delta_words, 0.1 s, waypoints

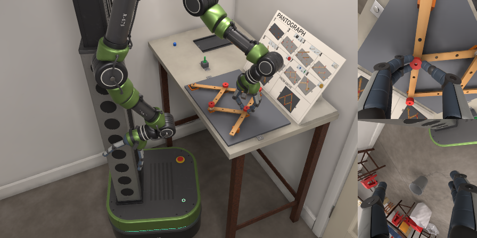R -266 1151 993, -52 85 -14, 85 52 -1, 126, tips 0 -75 146, 12 74 147, -12 74 147. L 226 1016 1133, 1 100 -1, -90 1 43, 14, tips 0 15 144, 12 -16 146, -12 -17 146. Base. Camera 1869, -3 69 73, 100 4 0

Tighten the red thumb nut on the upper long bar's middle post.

R right 0 tipaway 0 L down 1 tipaway 1 cw 13 close 14t500476488i500519492m500522491 B500500500
